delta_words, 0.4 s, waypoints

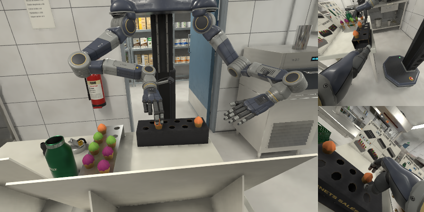R -19 333 616, 4 92 -39, 15 -39 -91, 47, tips 15 16 124, 24 79 126, 6 78 125, -10 40 61, -22 40 56. L 367 378 710, -17 89 43, 95 3 31, 28, tips 55 -104 74, 26 -140 101, 5 -154 102, -17 -145 97, -40 -123 85. Base. Camera 434, -2 40 92, 100 4 0

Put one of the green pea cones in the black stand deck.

R left 11 up 46 away 2 open 1t500499500i500500500m500500500r500500504l500500503 L left 1 tipaway 0 close 1t500500500i500497496m500501500r500500500l500500500 B500500500
